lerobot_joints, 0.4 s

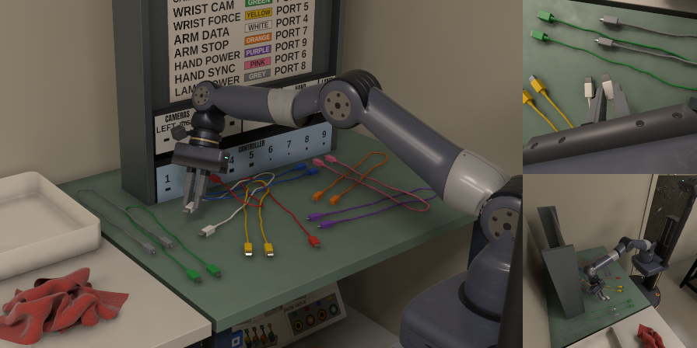R joints -16 73 24 26 90 -105, 657 269 56, -22 40 -89, 87 49 0, 14. Torso joints 437. Base. Camera -599 1120 795, 71 -58 -40, -63 -78 2
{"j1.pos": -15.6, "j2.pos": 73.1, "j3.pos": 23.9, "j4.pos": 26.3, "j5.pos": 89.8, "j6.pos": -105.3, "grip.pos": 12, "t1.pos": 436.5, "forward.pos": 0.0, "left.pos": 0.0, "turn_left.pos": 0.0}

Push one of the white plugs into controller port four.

{"j1.pos": -15.1, "j2.pos": 71.7, "j3.pos": 26.5, "j4.pos": 26.5, "j5.pos": 87.9, "j6.pos": -103.8, "grip.pos": 0, "t1.pos": 436.7, "forward.pos": -0.1, "left.pos": 0.0, "turn_left.pos": 0.0}
